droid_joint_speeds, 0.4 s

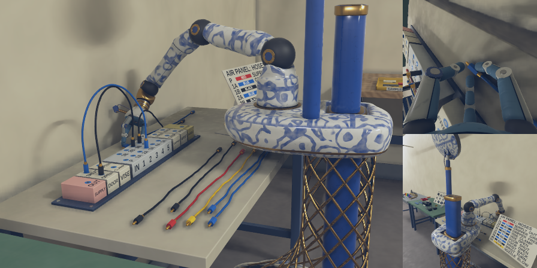R joints 28 73 18 69 35 54 55, 628 2 24, 13 70 -70, -13 -69 -71, 24, tips 0 -20 147, 17 10 147, -17 10 147. Torso joints 595. Base. Camera -128 1542 530, 27 -92 -27, -96 -28 -3

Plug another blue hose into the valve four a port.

[-0.03, 0.08, -0.02, -0.19, -0.12, 0.24, -0.06, 0.83, 0.000, 0.000, 0.000, 0.000, 0.000, 0.000, 0.000, 0.000, 0.000, 0.000, 0.000, 0.000, 0.000]
